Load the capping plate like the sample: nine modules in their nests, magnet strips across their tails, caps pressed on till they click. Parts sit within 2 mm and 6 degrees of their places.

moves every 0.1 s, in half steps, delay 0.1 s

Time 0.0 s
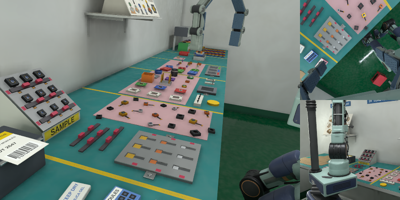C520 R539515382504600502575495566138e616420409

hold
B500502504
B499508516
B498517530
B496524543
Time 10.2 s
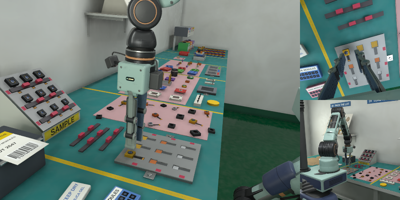C520 R499569376500600500534500594031e568441384

R572500586500514500500
R576500591500514500500
R576500591501512498500
R576500591501512498500
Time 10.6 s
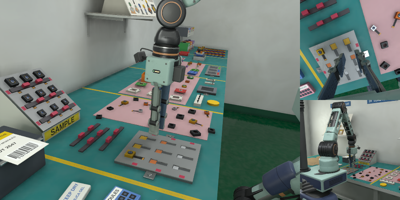C520 R515569395499600500543501590031e577433393

R576500591501514498500
R578500592501514498500
R573502587501512498500
R567508582501512498500
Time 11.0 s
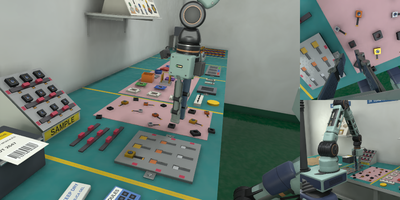C520 R532569415500600500552500585031e585429401

R553516565501510498500
R537518545501508498500
R519514524
R507508508
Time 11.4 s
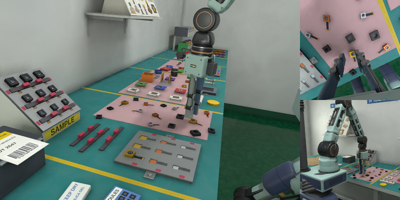C520 R542572427500600499558500582031e586429406

R502504501
hold
hold
hold
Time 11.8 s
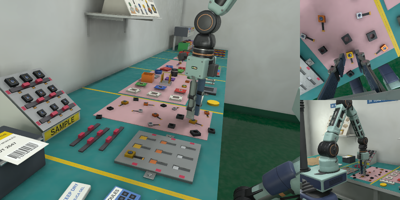C520 R543572427500600500558500582031e586429406

R502502496
R504506493
R504512493
R501516498
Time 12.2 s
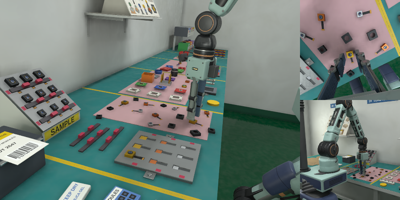C520 R544574426500600500558500582031e585429406

R500518500
R500514500
R500508500
hold
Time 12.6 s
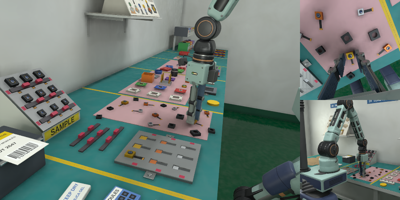C520 R544577426500600500558500582031e583431407

hold
hold
R500500500500500500485
hold
hold
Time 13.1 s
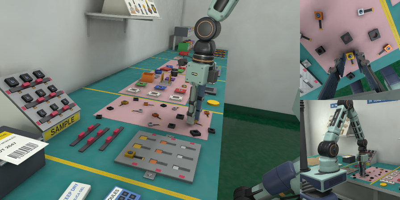C520 R544577426500600500558500582023e583431407

hold
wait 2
R500500500502500501494
hold
hold
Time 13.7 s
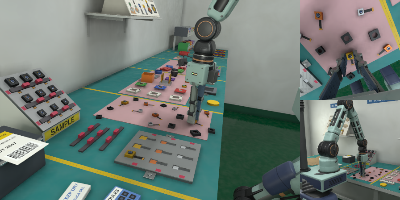C520 R544577426500600501558500582020e583430406

hold
hold
R500486500
R498472499
R491464488498498499500
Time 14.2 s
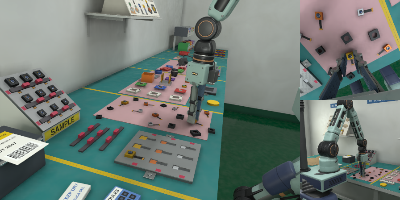C520 R543575426500600501558499582020e585429405

R477468476498494499500
R456480456500490500500
R435494435500488500500
R419500422500486500500
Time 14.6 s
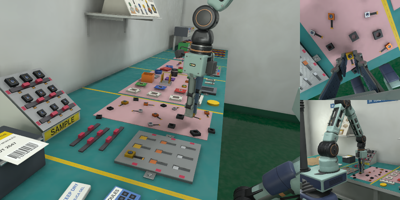C520 R536569419500600500553500585020e584429401

R415500418500484500500
R415500413499484502500
R413500412499484502500
R412502414499484502500
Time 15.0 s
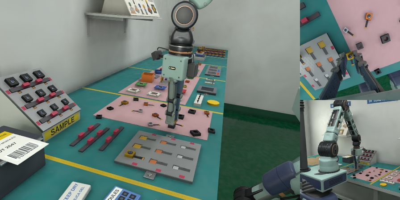C520 R518569401501600501543499590020e575435393

R417504419499484502500
R429510430499486502500
R449516447499490502500
R469516469
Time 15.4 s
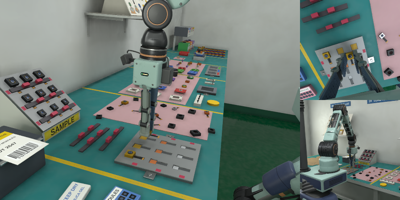C520 R501571385501600501533499594020e565443387

R486512488499498502500
hold
R500502500
hold
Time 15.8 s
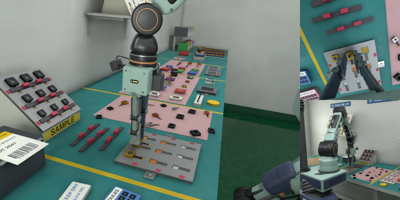C520 R498573382500600501531500595020e564444386

R500500500
R500502500
R500508500
R500514500
R500514500
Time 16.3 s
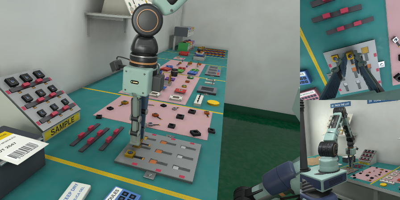C520 R498574382500600500531500595020e563445386

R500510500
R500508500
R500508500
R500504500
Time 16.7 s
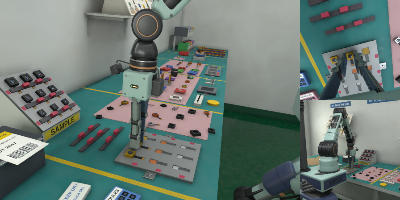C520 R498576382500600500531500595020e562446386

R500502500
hold
hold
R500502500500500500511
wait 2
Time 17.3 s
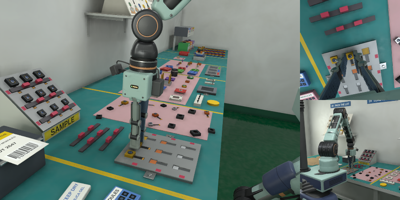C520 R498576382500600500531500595028e563446386

hold
R500492500
R500478500
R498468508500506500500
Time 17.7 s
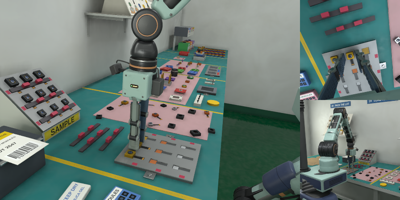C520 R498574382500600500531500595031e564445386

R495466522500514500500
R490472549500532500500
R482486579498552499500
R478498604498568499500
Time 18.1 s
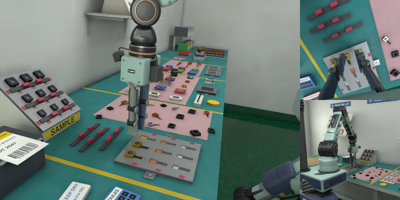C520 R496568392500600500553500585031e565443389

R475502618500578500500
R473500622500582500500
R472502624500582500500
R473502622500580500500
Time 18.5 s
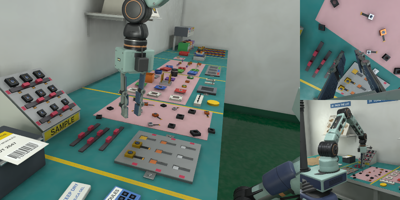C520 R491569418501600500592500540031e560449396

R474500624500582500500
R473500626502584501500
R473502622502580501500
R476508608499572502500
